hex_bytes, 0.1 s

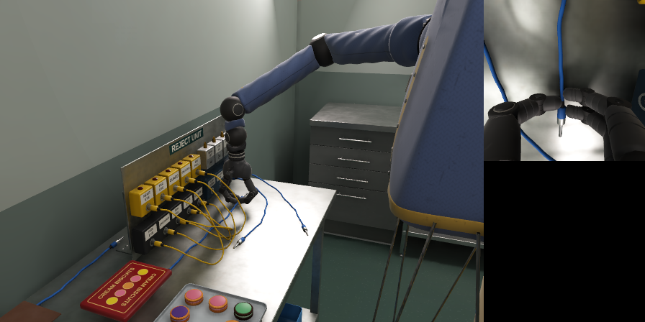R -26 675 1387, 1 100 2, -89 0 45, 3, tips 0 -16 158, 15 7 160, -15 13 160. Base. Camera 689, -1 35 94, 100 2 0

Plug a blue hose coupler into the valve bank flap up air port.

7FD800766800800800FFF8008008008007F4802800800800800800800
